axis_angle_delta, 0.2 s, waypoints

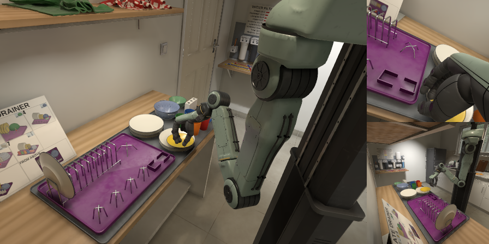R 329 -271 129, 5 15 -99, 87 -50 -3, 14, tips 20 39 149, 31 72 150, 8 73 150, -14 48 80. Base. Camera 243 544 726, 9 -85 -52, -98 -16 9

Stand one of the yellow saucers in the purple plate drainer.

position: -2.8 -3.5 -0.5; rotation: -0.61 -0.41 0.68 9.2; gripper: 1.4; thumb: 0.0 0.0 0.0; middle: 0.0 0.0 0.0; ring: 0.0 0.0 -0.1
